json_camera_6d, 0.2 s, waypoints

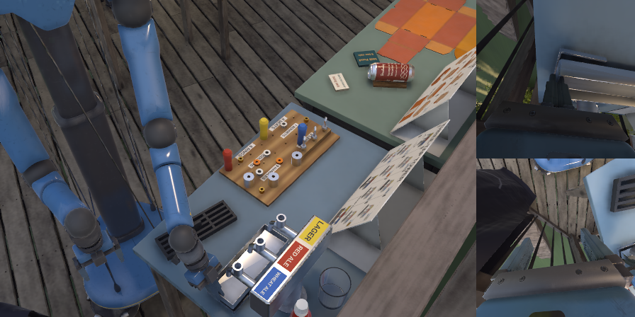R -383 305 1329, 3 65 76, 84 -43 33, 94. L -60 397 1373, 41 80 44, 63 -59 50, 3. Base. Camera 1341, -4 -65 -76
{"right": {"position": [-0.383, 0.305, 1.329], "rotation": [-0.543, -0.624, 0.562, 0.839, -0.431, 0.333], "gripper": 0.094}, "left": {"position": [-0.060, 0.397, 1.373], "rotation": [-0.659, -0.079, 0.748, 0.633, -0.595, 0.495], "gripper": 0.003}, "base": [0.000, 0.000, 0.000]}

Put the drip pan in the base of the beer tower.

{"right": {"position": [-0.383, 0.305, 1.330], "rotation": [-0.543, -0.624, 0.562, 0.839, -0.431, 0.332], "gripper": 0.094}, "left": {"position": [-0.061, 0.398, 1.377], "rotation": [-0.637, -0.092, 0.765, 0.631, -0.633, 0.449], "gripper": 0.000}, "base": [0.000, 0.001, 0.000]}
